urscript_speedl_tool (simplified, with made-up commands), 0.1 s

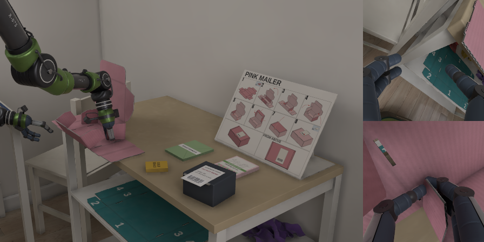R -272 664 1602, 4 92 39, -32 -36 88, 0, tips 0 -3 141, 12 10 146, -12 9 147. L -604 729 1803, 61 66 44, 79 -49 -35, 70, tips 0 44 145, 12 -43 146, -12 -43 146. Base. Camera 1481, 0 35 94, 100 0 0

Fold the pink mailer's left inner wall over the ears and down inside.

right: speedl(in_tool([0.000, 0.000, 0.000, 0.00, 0.00, 0.00]), a=5)
right: rq_move(254)
right: set_thumb([0.000, 0.000, 0.000])
right: set_index([0.000, 0.000, 0.000])
right: set_middle([0.000, 0.000, 0.000])
left: speedl(in_tool([0.000, 0.000, 0.000, 0.00, 0.00, 0.00]), a=5)
left: rq_move(113)
left: set_thumb([0.000, 0.000, 0.000])
left: set_index([0.000, 0.000, 0.000])
left: set_middle([0.000, 0.000, 0.000])
set_base([0.000, 0.000, 0.00])
